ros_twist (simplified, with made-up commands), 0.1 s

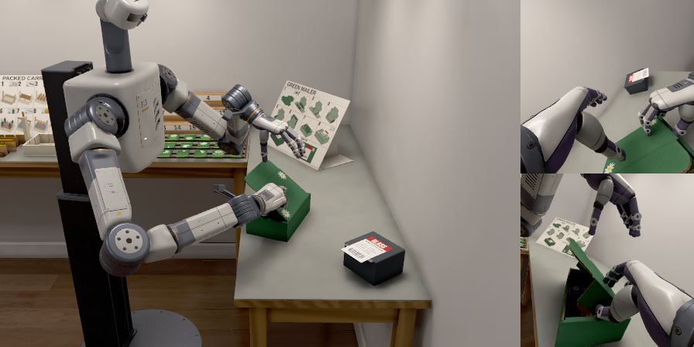R 487 6 901, 3 67 -75, 53 62 58, 44, tips 15 17 124, 23 77 125, 7 76 125, -10 40 67, -22 39 59. L 506 72 1033, 30 -9 -95, -91 26 -31, 96, tips 15 12 123, 21 -106 124, 4 -106 125, -13 -107 122, -28 -104 102. Base. Camera 711 -1307 1594, -18 90 -40, 98 19 0

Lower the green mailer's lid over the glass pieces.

right_twist: {linear: {x: 0.000, y: 0.000, z: 0.000}, angular: {x: 0.00, y: 0.00, z: 0.00}}
right_gripper: {position: 0.041}
right_thumb: {thumb_x: 0.000, thumb_y: 0.000, thumb_z: 0.000}
right_index: {index_x: 0.000, index_y: 0.000, index_z: 0.000}
right_middle: {middle_x: 0.000, middle_y: 0.000, middle_z: 0.000}
right_ring: {ring_x: 0.000, ring_y: 0.000, ring_z: 0.000}
right_little: {little_x: 0.000, little_y: 0.000, little_z: 0.000}
left_twist: {linear: {x: -0.062, y: 0.009, z: -0.070}, angular: {x: 0.00, y: 0.00, z: 0.09}}
left_gripper: {position: 0.096}
left_thumb: {thumb_x: 0.000, thumb_y: 0.000, thumb_z: 0.000}
left_index: {index_x: 0.000, index_y: 0.000, index_z: 0.000}
left_middle: {middle_x: 0.000, middle_y: 0.000, middle_z: 0.000}
left_ring: {ring_x: 0.000, ring_y: 0.000, ring_z: 0.000}
left_little: {little_x: 0.000, little_y: 0.000, little_z: 0.000}
cmd_vel: {linear: {x: 0.000, y: 0.000}, angular: {z: 0.00}}
